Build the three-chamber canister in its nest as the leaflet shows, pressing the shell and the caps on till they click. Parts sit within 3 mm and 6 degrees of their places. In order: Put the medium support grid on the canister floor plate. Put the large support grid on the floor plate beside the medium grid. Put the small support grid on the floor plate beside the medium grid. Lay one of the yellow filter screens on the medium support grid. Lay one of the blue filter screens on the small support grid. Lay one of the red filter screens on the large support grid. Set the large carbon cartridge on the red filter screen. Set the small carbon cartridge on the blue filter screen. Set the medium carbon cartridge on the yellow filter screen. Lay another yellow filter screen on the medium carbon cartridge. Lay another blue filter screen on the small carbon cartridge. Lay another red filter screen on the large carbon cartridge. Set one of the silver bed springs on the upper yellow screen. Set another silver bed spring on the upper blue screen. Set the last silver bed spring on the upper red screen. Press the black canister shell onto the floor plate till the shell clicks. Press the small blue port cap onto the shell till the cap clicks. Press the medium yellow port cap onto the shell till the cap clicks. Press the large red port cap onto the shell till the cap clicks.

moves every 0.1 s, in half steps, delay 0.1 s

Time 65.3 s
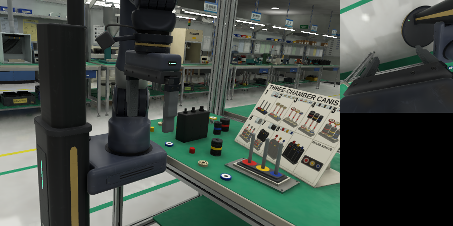C514 R493531374499600500436500576099e475452453

R532494570497500503464
R538494585497500503500
R542494596497500503500
R543494600497500505500
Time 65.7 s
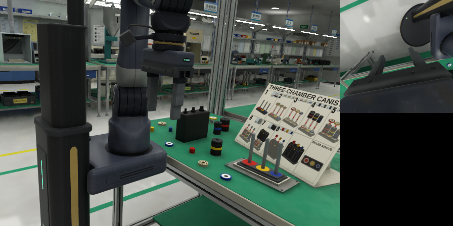C514 R500530390498600497436500577063e473450465

R541494602497500505500
R540496603497500503500
R538498604497500503500
R536498604499502504500
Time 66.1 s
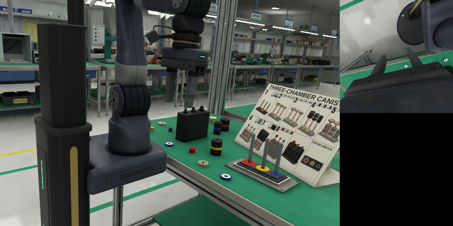C514 R509529412494600494436501577059e465451480

R534500605499502504500
R530502606497500505500
R526502607497500505500
R525504609499500504500
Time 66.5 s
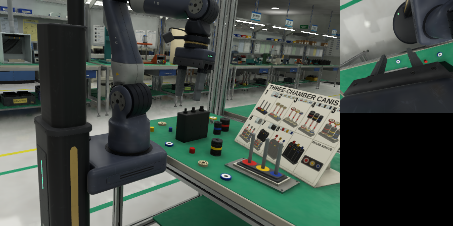C514 R515529434490599491436501577059e453453484

R523506610499500504500
R519508611497500505500
R517510610497500505500
R512512609499502504500
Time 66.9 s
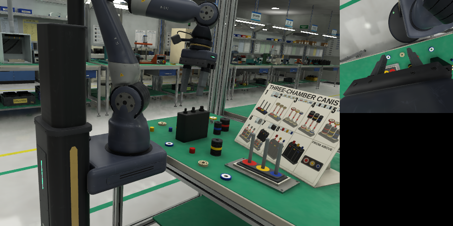C514 R519531457487598487436501577059e446454476

R510514610500502506500
R506516611498500507500
R505518611498500507500
R500520611497502505500
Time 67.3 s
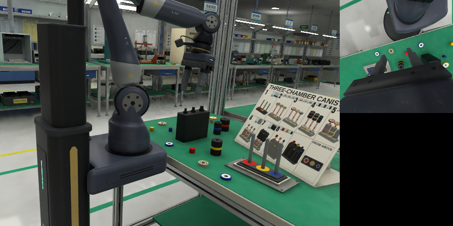C514 R520534480483597484436501577059e452452466

R496522610497502505500
R491526609498500507500
R491528607500500506500
R488530604500502506500
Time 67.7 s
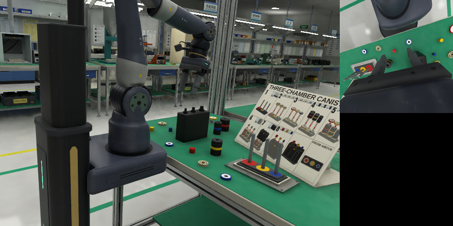C514 R519539503479596481436501577059e467450468

R484534605498502507500
R481538604497500505500
R479542603497500505500
R475546597498502507500
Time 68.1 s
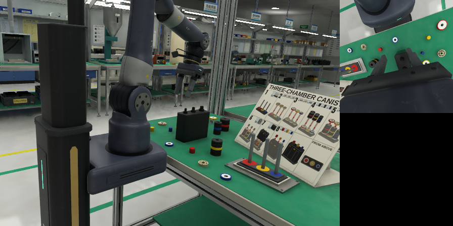C514 R515546525476595479437501577059e480451480

R475550595498502507500
R473554592497500505500
R471560590497500505500
R470564586497500505500
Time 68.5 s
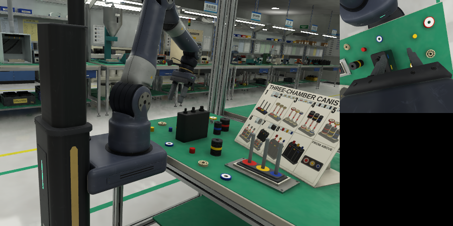C514 R509557545472593476437501577059e488455497

R471568582500502506500
R470570580500502506500
R469570578497500505500
R471566569497500503500
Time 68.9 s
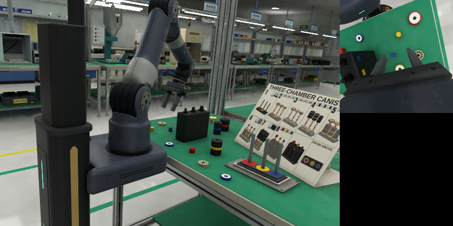C514 R502572563468591474437501578059e493465516

R476556558499500504500
R483540541
R489526526501502502500
R493512512
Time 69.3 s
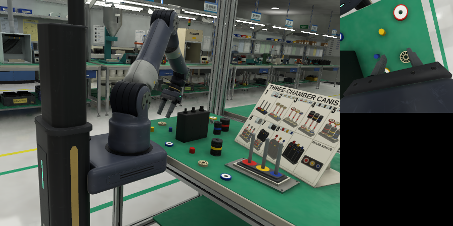C514 R497582574466590472437501578059e495475529

R499502502
hold
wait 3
R501498496
hold
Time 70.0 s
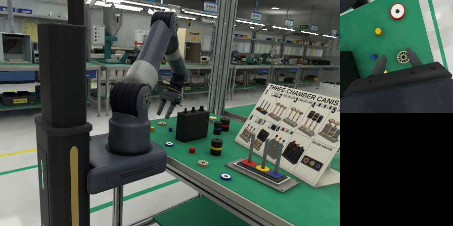C514 R497583575466590472438500578059e495477531

hold
hold
R500498508
R499496517
R498496521
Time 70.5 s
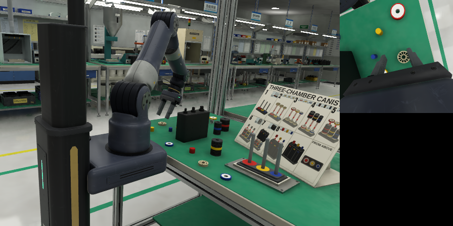C514 R497583576466590472438500578059e495477531

R499496519
R500498513
hold
hold
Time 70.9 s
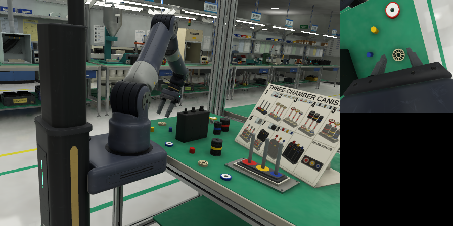C514 R497583580466590472437500578059e495479533

R501498498
R501500498
R501514498
R501528498
R499540498
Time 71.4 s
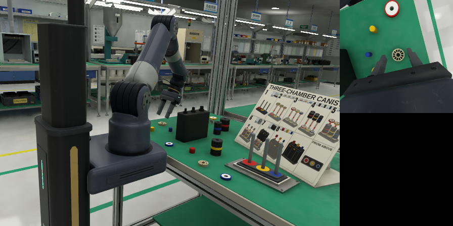C514 R497586580466590472438500578059e495480535

R499544498
R499536498
R501520498
R501508498
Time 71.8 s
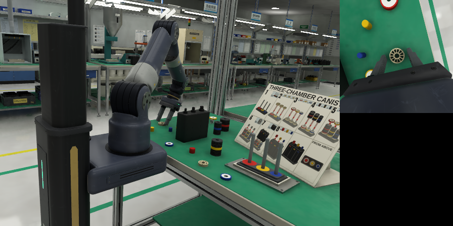C514 R497593580466590472437500578059e496484538

hold
hold
R499498496500500500479
hold
R499498498
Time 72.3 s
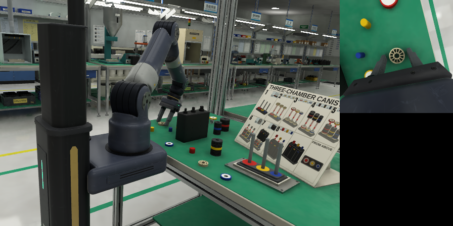C514 R497594580466590472437500578054e496484538

hold
hold
hold
R501492498502500499495
R501478498
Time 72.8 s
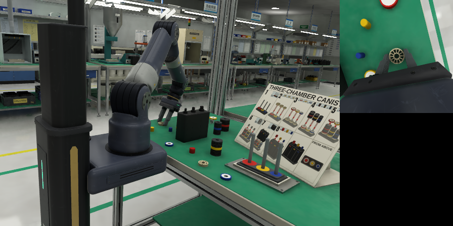C514 R497594580466590472437500578041e496484538

R502458493
R508438485
R517424472
R528416456
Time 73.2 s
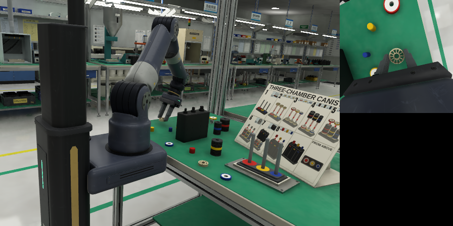C514 R498586579466590473438500578041e495480534

R535418443
R540422433498500501500
R544430430
R547434427
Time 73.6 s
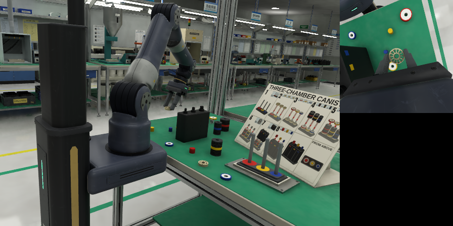C514 R505569568466590473438500578041e495469521

R550440422
R550446418
R552454417
R554460417
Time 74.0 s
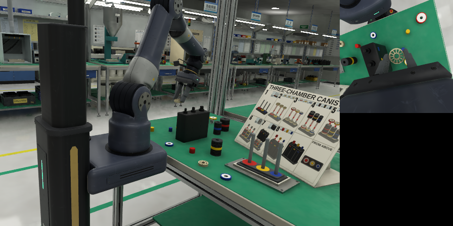C514 R515556552466590473438500578041e496461507

R557466414
R559472411
R559478411
R559484411
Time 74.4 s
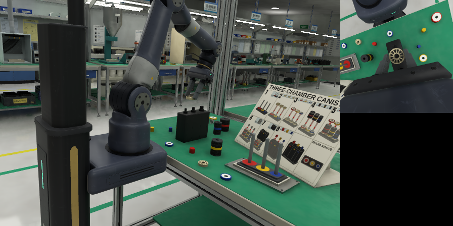C514 R528548534466590473438500578041e496457496

R561488411
R561492411
R561496411
R562498408
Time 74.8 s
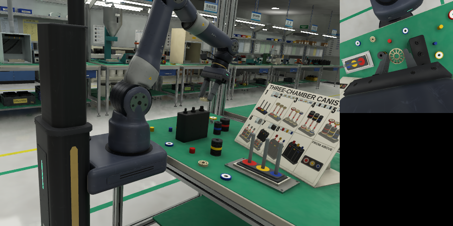C514 R540546515465590473438499578041e498456489

R562502408
R561506411
R561510411
R561512411
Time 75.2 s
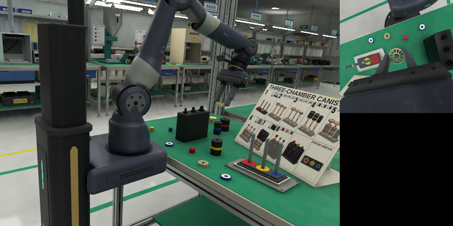C514 R553546495465590473438499578041e504457483

R559516411
R559520413
R559524413
R559528413
